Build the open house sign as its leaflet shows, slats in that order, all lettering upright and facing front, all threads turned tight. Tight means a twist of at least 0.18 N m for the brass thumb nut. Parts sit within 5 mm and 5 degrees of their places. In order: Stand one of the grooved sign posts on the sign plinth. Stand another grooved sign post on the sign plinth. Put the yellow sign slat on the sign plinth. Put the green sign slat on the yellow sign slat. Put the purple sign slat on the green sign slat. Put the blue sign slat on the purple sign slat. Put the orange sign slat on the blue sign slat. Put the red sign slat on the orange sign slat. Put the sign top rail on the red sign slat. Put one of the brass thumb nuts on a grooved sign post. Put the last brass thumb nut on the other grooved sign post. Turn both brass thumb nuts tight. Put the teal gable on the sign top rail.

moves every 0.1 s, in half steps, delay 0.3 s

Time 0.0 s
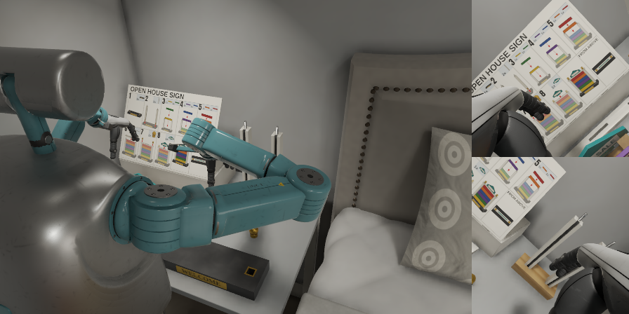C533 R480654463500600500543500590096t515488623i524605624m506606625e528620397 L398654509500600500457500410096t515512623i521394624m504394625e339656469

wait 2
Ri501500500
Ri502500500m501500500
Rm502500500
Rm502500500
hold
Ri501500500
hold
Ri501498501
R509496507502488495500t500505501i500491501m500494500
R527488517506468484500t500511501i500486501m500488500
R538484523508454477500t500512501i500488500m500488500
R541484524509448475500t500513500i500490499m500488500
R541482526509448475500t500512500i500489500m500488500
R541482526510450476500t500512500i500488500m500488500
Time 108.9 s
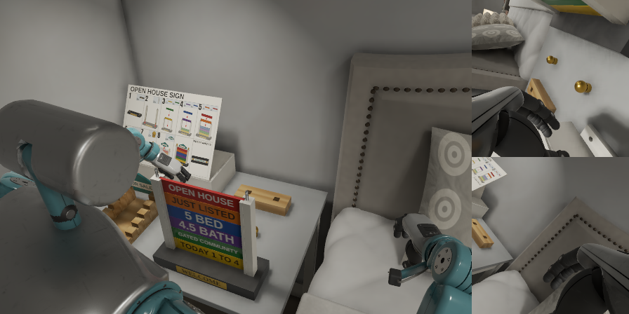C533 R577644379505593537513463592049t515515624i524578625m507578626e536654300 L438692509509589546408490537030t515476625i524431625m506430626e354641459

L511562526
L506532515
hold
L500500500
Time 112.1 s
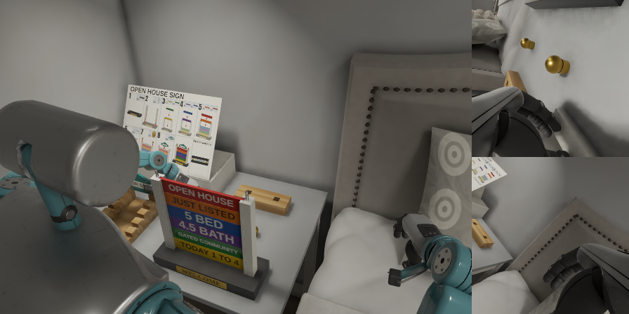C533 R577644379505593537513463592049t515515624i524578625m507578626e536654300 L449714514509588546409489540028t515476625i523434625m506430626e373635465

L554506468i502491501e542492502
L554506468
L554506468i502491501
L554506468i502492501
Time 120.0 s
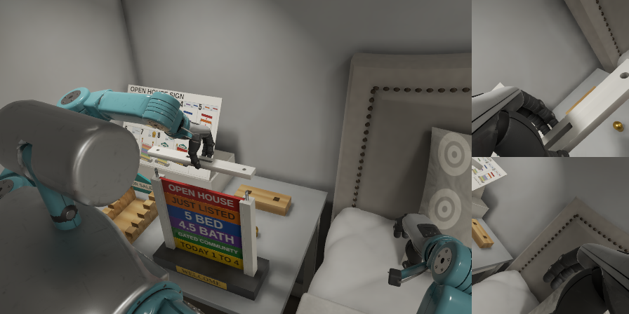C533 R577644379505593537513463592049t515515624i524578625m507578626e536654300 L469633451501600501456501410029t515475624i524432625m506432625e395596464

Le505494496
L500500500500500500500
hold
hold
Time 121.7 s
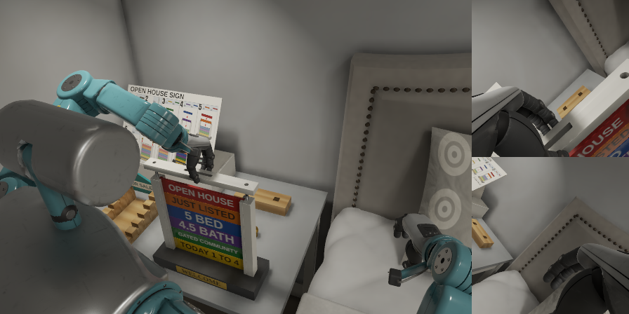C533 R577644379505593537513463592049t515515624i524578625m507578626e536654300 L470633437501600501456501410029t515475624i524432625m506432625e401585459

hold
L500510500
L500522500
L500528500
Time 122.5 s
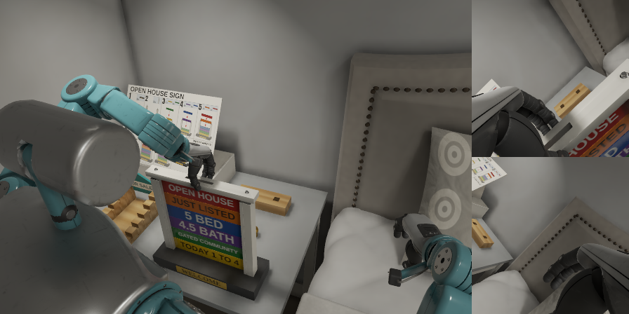C533 R577644379505593537513463592049t515515624i524578625m507578626e536654300 L470640436501600501456501410029t515475624i524432625m506432625e402589460

Lt500501500i500498500m500498500
Lt500502500i500497500m500498500
Lt500505500i500495500m500493500
Lt500508500i500493500m500492500
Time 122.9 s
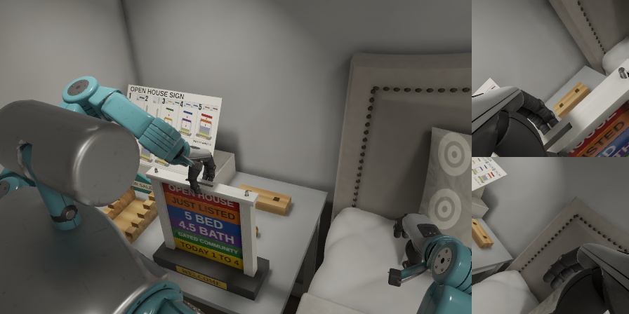C533 R577644379505593537513463592049t515515624i524578625m507578626e536654300 L470641436501600501456501410033t515478624i524430625m506430625e402589460

L501500502t500506500
hold
hold
hold
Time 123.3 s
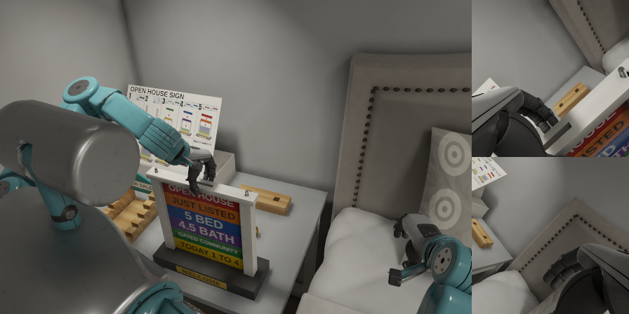C533 R577644379505593537513463592049t515515624i524578625m507578626e536654300 L470641436501600501456501410046t515484624i524423625m506422625e402589460

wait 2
L500462500
L502430510500502500500t500497500i500503500m500503500
L510442544498508501500t501494500i500502500m500503499
L519476581496516500500t500497500m500502500e454508515
L525498605494520500500t500494500i499503500m500503500
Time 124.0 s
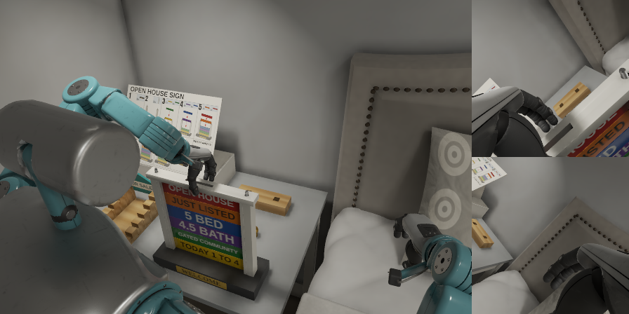C533 R577644379505593537513463592049t515515624i524578625m507578626e536654300 L470636437501600501456501410048t515485624i524422625m506421625e401586459

L525504611494520500500t500501500i500501500m500501500
L521516611492520501500
L517528606493520499500
L506550595493520499500
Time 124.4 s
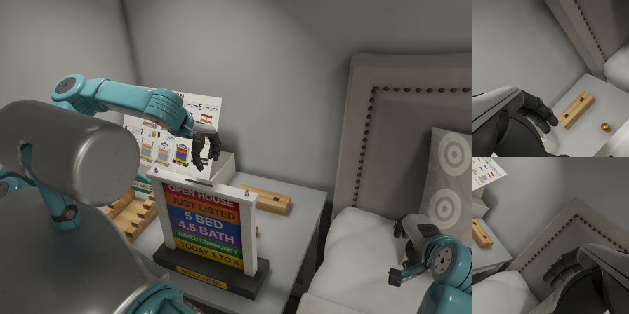C533 R577644379505593537513463592049t515515624i524578625m507578626e536654300 L473631451500600498448498415041t515480624i524424625m506424625e394588462

L495572580494520500500
L482590560496516500500e466546512
L473600540497512499500
L469604528497510499500
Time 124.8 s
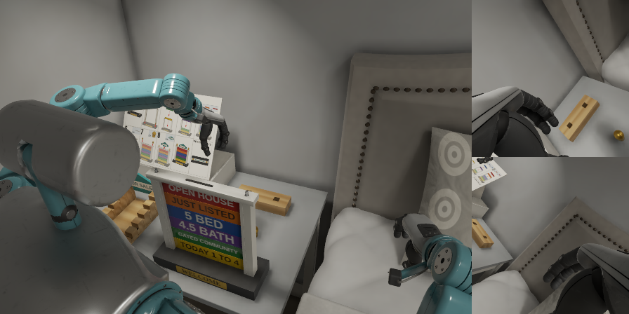C533 R577644379505593537513463592049t515515624i524578625m507578626e536654300 L477637473499600492436493423042t515482624i524425625m506425625e389598466

L467606525496510500500
L466606523496510500500
L466604523498510501500
L466604523498510501500e478540499
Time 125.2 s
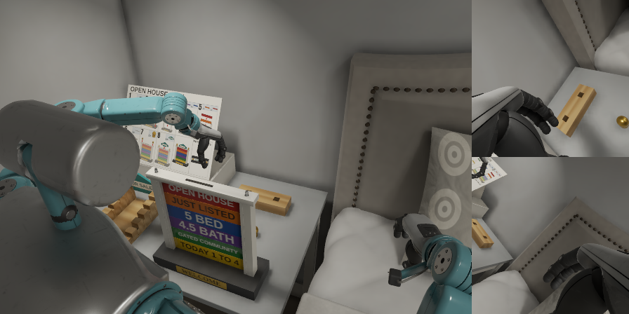C533 R577644379505593537513463592049t515515624i524578625m507578626e536654300 L471660483497599488428490431042t515482624i524425625m506425625e380611468

L468604522496510500500e481538497
L469602520496510500500e488540497
L472600516498508501500
L482588508
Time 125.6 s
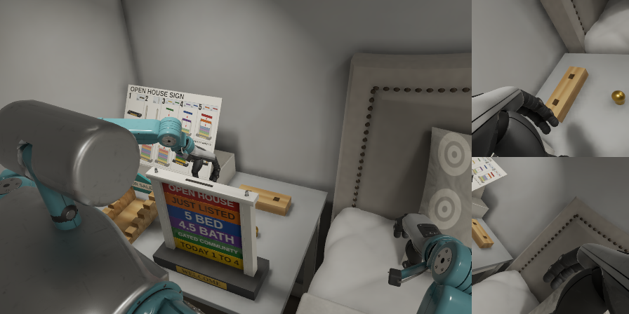C533 R577644379505593537513463592049t515515624i524578625m507578626e536654300 L465679487496599487424488437042t515482624i524425625m506425625e376618468

L490572498500502500500
L498542494
hold
hold
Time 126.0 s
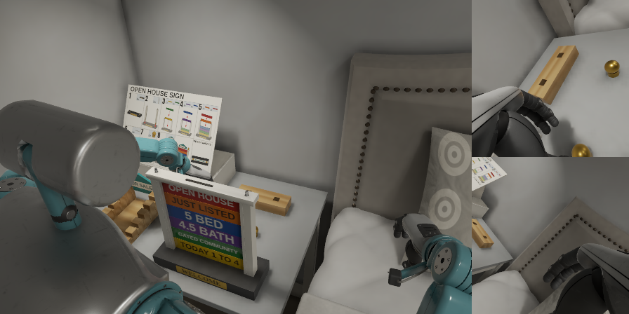C533 R577644379505593537513463592049t515515624i524578625m507578626e536654300 L459700490495599485420487441042t515482624i524425625m506425625e374627467

L500500500
hold
L499512498
L498530494
L496544491
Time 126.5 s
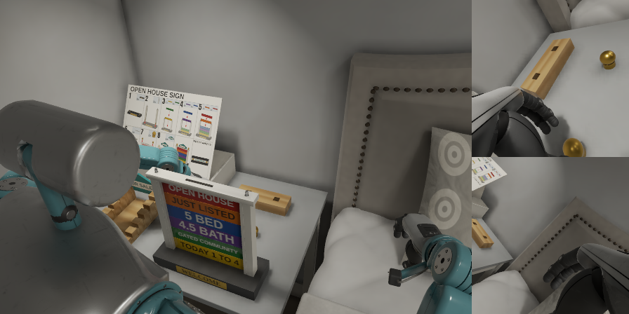C533 R577644379505593537513463592049t515515624i524578625m507578626e536654300 L459705490495599485420487442042t515482624i524425625m506425625e375629467

L498550490
L499538492499500498500
L498518496
hold
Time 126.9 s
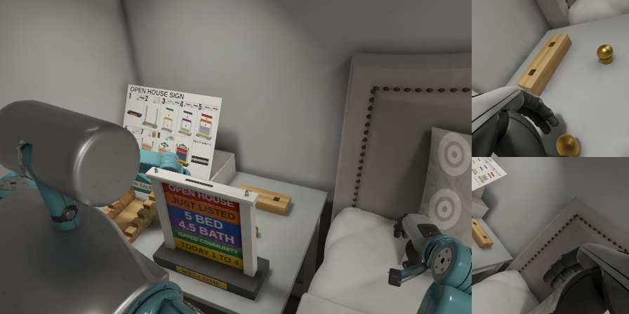C533 R577644379505593537513463592049t515515624i524578625m507578626e536654300 L458712488495599485420487441042t515482624i524425625m506425625e376634466

hold
Lt500496500i500505500m500504500
hold
Lt500496500i500505500m500504500
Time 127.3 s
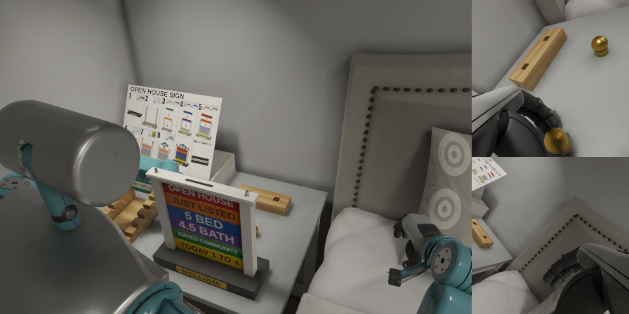C533 R577644379505593537513463592049t515515624i524578625m507578626e536654300 L458716488496599484420487441042t515482624i524425625m506425625e376635465

Lt500496500i500505500m500504500
Lt500496500i500505500m500504500
Li500505500m500504500
Lt500496500i500505500m500504500
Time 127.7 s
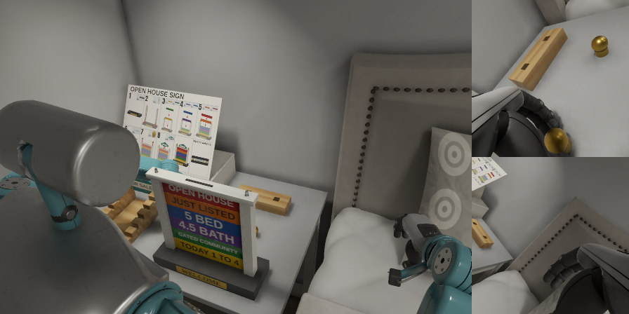C533 R577644379505593537513463592049t515515624i524578625m507578626e536654300 L458715488496599484420487441032t515478624i524431625m506430625e376635465

Lt500501500i499500500m500504500
Lm500504500
Lt500495499i499503499m500501499
Lt501487497i500507498m500503498
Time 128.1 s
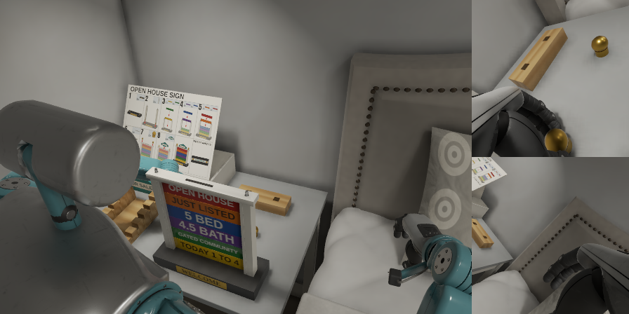C533 R577644379505593537513463592049t515515624i524578625m507578626e536654300 L458715488496599484420487441027t515476624i524434626m506434625e376635465

Lm500502499
L500488500t501487497i499507498m500504498
L500468500i499507498m500505498e495478504
L501452502t501487497i498508498
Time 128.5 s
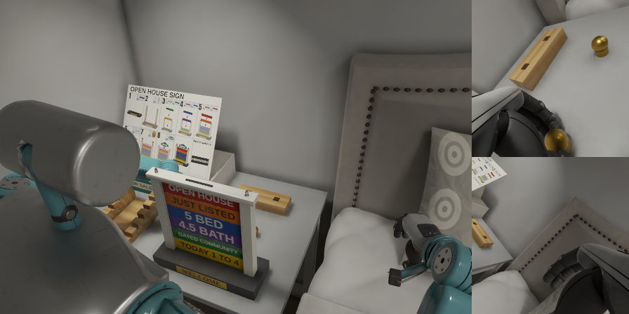C533 R577644379505593537513463592049t515515624i524578625m507578626e536654300 L458716488496599484420487441025t515475624i524435625m506435625e376635466

L502446499
L500458500
L500478500
Lt501486497
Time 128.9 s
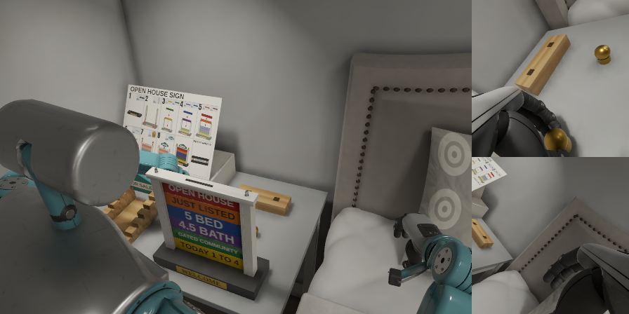C533 R577644379505593537513463592049t515515624i524578625m507578626e536654300 L458708488496599484420487441024t515474624i524435625m506435624e375631466

hold
hold
L520460491500496500500t501485496i499509497m500506498
L539418484500490500500i499509498
L550398479500488500500t502484496i499510498e527458508
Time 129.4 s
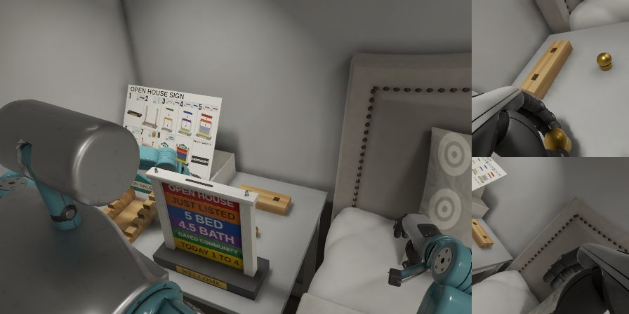C533 R577644379505593537513463592049t515515624i524578625m507578626e536654300 L458704488496599484420487441024t515474624i524435625m506435624e373629466

L550400479497488499500t502482495m499507498e531456506
L548402480497488499500i498510497e536456504
L548400480498490501500e538456501
L550400479500490500500e543456499
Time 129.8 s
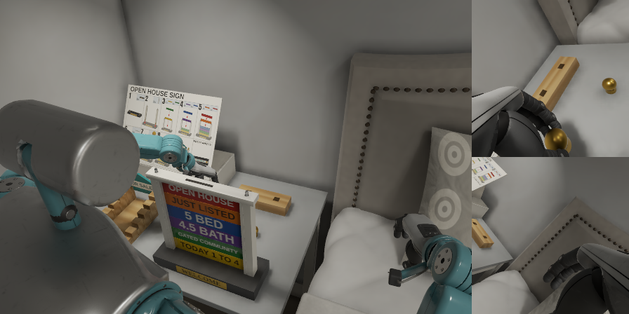C533 R577644379505593537513463592049t515515624i524578625m507578626e536654300 L467686484497599483425487435024t515474624i524435626m507435625e378621468

L550402479499488498500e544456497
L548400480499488498500e547454493
L546402476497490499500e550452490
L547406463499490498500
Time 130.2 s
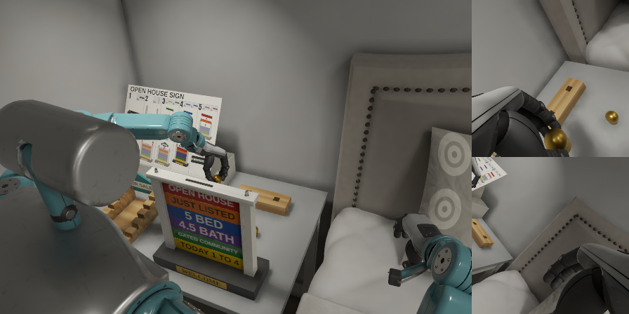C533 R577644379505593537513463592049t515515624i524578625m507578626e536654300 L476667480499599483429487430023t515474624i524435626m506435625e385615468

L544414449500490500500
L538424430500492500500
L531436415500494500500
L525448405500496500500
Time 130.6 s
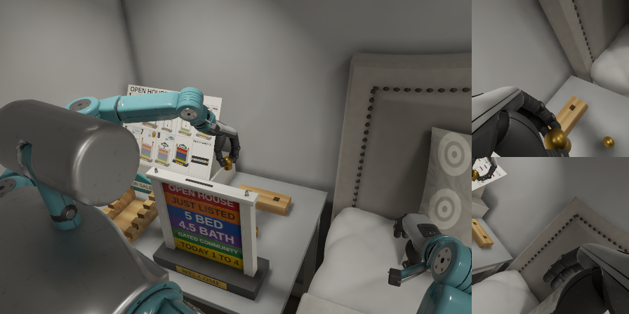C533 R577644379505593537513463592049t515515624i524578625m507578626e536654300 L486647473502598482435487425023t515474624i524435626m506435625e395605466

L521456400500496500500e537458475
L519460396499496498500
L519462396
L517464397498498501500
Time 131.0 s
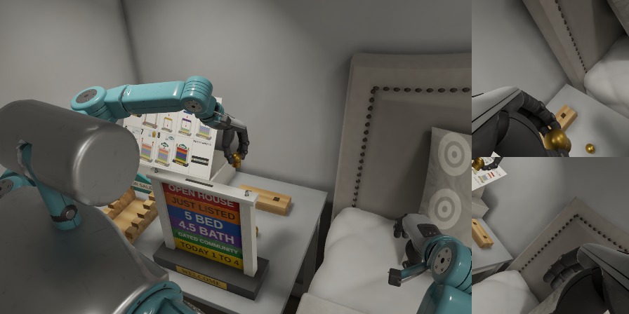C533 R577644379505593537513463592049t515515624i524578625m507578626e536654300 L493634455502598482438487422023t515474624i524435626m506435625e404596462

L516468400498496501500
L514490420
L510514446
L504518474
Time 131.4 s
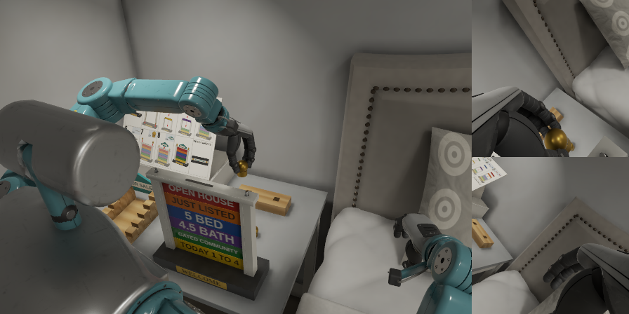C533 R577644379505593537513463592049t515515624i524578625m507578626e536654300 L496626433503598481440487421023t515474624i524435626m506435625e413589455

hold
hold
hold
L500508500499500498500
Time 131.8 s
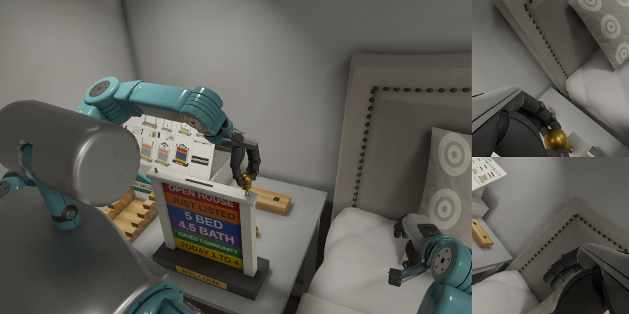C533 R577644379505593537513463592049t515515624i524578625m507578626e536654300 L498628423503598481441487420023t515474624i524435626m506435625e419587451

L500518500e495502504
L500520500
L500514500
L500514500
L500514500
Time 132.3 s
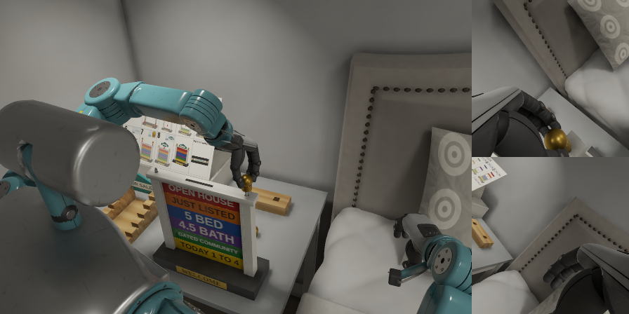C533 R577644379505593537513463592049t515515624i524578625m507578626e536654300 L498630423504598481441487420023t515474624i524435626m506435625e419588451

hold
hold
hold
Lt501487497i499508498m500504499
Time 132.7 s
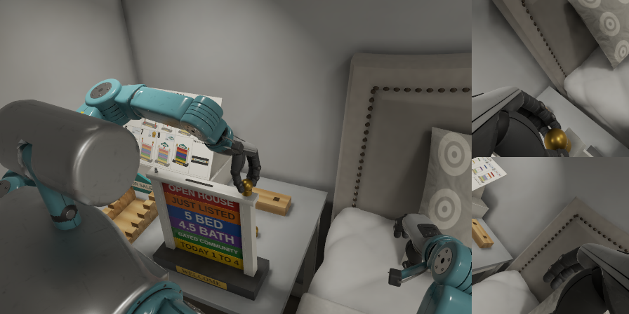C533 R577644379505593537513463592049t515515624i524578625m507578626e536654300 L498633423504598481441487420023t515474624i524435625m506436625e419589452

L500504500t500496499i500503499m500502499
Lt500501500i500499500m500499500
Lt500501500i500498500
Lt500502500i500498500m500498500
Lt500502500i500497500m500497500
Lt500505500i500493500m500494500
